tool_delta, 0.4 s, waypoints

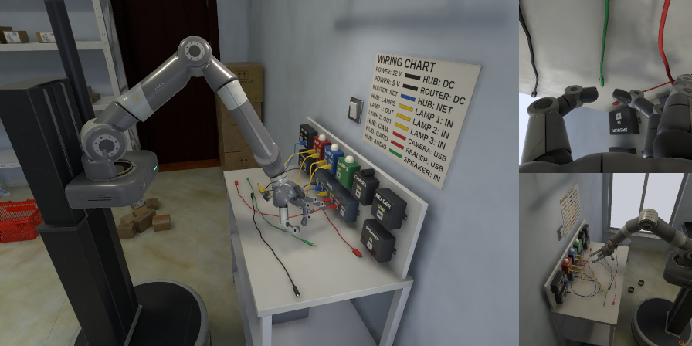R 143 621 805, 41 86 -30, 63 -3 78, 23, tips 0 -24 158, 30 120 161, 0 22 160, -30 124 157. Camera 671, 0 45 89, 100 1 0

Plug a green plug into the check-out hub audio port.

R487501499496501495501t500500500i500502497m500500500r500500500
